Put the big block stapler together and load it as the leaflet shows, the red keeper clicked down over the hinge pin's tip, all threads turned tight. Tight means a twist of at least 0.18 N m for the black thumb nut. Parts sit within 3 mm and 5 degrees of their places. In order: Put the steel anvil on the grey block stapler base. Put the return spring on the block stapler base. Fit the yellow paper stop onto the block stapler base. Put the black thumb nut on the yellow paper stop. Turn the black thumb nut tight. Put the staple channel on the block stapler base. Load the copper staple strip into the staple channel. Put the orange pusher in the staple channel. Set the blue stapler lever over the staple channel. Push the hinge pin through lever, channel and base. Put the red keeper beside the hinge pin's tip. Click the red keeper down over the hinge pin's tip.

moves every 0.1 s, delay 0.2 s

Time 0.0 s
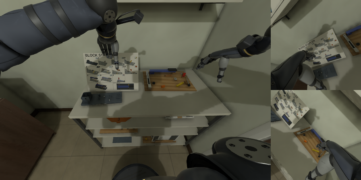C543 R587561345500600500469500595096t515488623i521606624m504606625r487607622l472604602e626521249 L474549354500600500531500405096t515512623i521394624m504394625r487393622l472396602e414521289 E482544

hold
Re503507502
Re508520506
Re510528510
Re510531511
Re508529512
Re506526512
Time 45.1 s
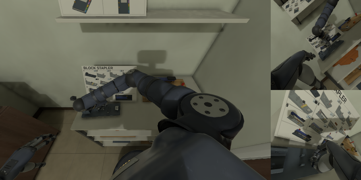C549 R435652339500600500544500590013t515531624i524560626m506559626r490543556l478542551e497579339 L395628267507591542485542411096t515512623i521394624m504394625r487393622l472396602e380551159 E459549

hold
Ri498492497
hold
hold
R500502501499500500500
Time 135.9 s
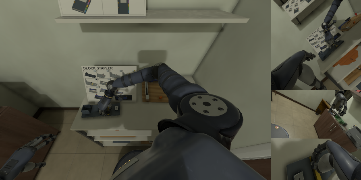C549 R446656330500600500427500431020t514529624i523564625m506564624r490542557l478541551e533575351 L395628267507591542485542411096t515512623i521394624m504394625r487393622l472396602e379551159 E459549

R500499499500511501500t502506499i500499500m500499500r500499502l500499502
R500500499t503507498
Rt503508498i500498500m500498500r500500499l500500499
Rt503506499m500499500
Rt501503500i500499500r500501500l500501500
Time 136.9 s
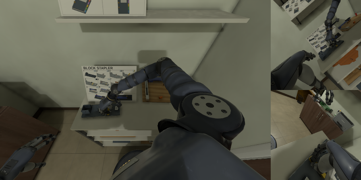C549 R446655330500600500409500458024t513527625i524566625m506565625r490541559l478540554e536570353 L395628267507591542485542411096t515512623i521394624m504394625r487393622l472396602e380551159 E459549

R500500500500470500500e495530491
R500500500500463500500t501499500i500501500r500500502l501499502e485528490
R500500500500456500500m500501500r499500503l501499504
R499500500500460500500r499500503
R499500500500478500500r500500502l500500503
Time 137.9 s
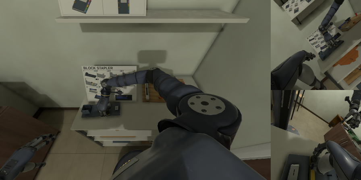C549 R446655330500600500466500406029t515525625i524568625m506569625r490541564l479539559e524582348 L395628267507591542485542411096t515512623i521394624m504394625r487393622l472396602e380551159 E459549

Rt500506500i500496501m500494500r500499501
hold
Rt500506500i500495500m500494500
Rt500500499i500493500m500494500
R500500500i500493499m500499499
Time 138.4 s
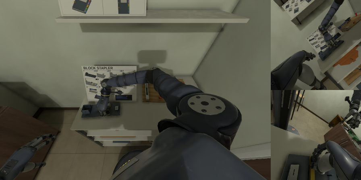C549 R446655330500600500466500406022t515528625i524565626m507564626r490540566l478539559e524582348 L395628267507591542485542411096t515512623i521394624m504394625r487393622l472396602e380551159 E459549

Rt501513496i499495498m500495497r500500499
Rt503525492i498492496m499491495r500500497l501500497
Rt503530490i498489496m499489495
Rt503523493i498490497m499491497r500500497
Ri498489496m500490496r500500497l501500498
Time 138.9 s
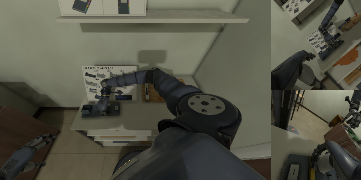C549 R446656330500600500466500406018t515530624i524563625m506562625r490540564l479539558e524582348 L395628267507591542485542411096t515512623i521394624m504394625r487393622l472396602e380551159 E459549

Rt502522493i498488496l501500498
Rt502523492r500500497l500500498
Rt502524492l500500498
R500500499500510500500t503525491i497488496m499489495r500501497l500500498
R500500500500531500500i497487496l500501498
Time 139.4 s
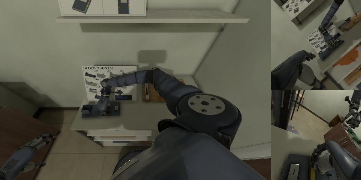C549 R446656330500600500466500406017t515530624i525563625m506562625r490540560l479539554e525582348 L395628267507591542485542411096t515512623i521394624m504394625r487393622l472396602e380551159 E459549

R501500500500544500500t504528489i497486495m499488495r500501498e535493506
R500500500500542500500t504530488i497485494l500501499
R500500500500537500500r500501499l500501499
R499500500500530500500m500488494
R499499500500517501500r500501499l500501499
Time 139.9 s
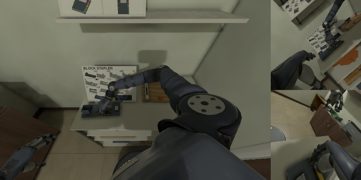C549 R446656330501600500423500436016t513531624i524562625m505561625r490541557l478540552e536580350 L395628267507591542485542411096t515512623i521394624m504394625r487393622l472396602e379551159 E459549

hold
hold
R499499500500499500500t505526491i498488496m500490496r499501500
R499499500500498500500t502511497i499495498m500496498r500501500
R499499500500497500500t500499500i500501500m500501500r500499500
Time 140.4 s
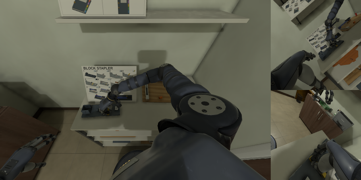C549 R446656330500600500409500459016t513530624i524562625m505561625r490542556l478542551e540578350 L395628267507591542485542411096t515512623i521394624m504394625r487393622l472396602e379551159 E459549

R499500500500495500500t500498500i500502500m500502500r500499500
R499500500500484499500t500498500i500503500m500503500
R500500500500472499500t500497500i500504500m500504500e486512496
R500500500500464500500t500496500i500505500m500506500r500500502l500499503
R500501499499456500500t501497500i500503500m501504500r500499506
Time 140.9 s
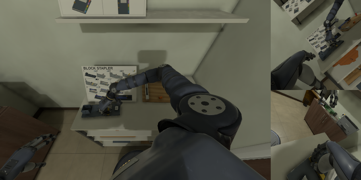C549 R446656331501600500417501444022t513527624i524565625m505564625r490542556l478542551e538579350 L395628267507591542485542411096t515512623i521394624m504394625r487393622l472396602e379551159 E459549

R500500499500449500500m501503500r500499505l501498506
R500500499500446500500t501500500l500499503
R499500500500446500500r500500502l500500503e447496489
R499500500500446500500t501500500r500500502l500500502
R500500500501445499500r500500502e449490484
